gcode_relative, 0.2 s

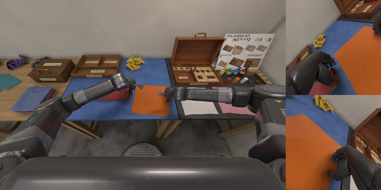R 468 -183 15, -1 0 -100, 100 0 -1, 33, tips 15 22 124, 21 71 125, 4 70 125, -12 71 121, -27 74 109. L 482 74 87, -1 0 -100, -98 21 1, 33, tips 15 -23 124, 21 -71 126, 4 -72 125, -13 -71 122, -28 -73 109. Base. Head 0 54. Camera 67 0 624, 58 0 -82, 0 -100 0

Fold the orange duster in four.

T1 G91 G1 X0.0 Y0.0 Z0.0 A0.0 B0.0 C0.0 S34.3
T2 G91 G1 X1.0 Y-11.6 Z-11.1
